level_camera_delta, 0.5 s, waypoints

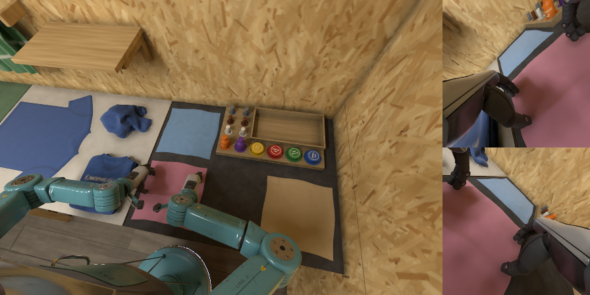R -148 760 228, 0 100 5, 19 -5 98, 57, tips 15 11 124, 21 83 125, 4 83 125. L -339 760 263, 0 100 5, -18 5 -98, 58, tips 15 -10 125, 21 -83 125, 5 -83 125. Base. Camera 781, -5 88 48, 100 6 0

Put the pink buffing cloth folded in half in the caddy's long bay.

R500507500500500500501t500499500i500500500m500500500 L500507500500500500501t500500500i500500500m500500500
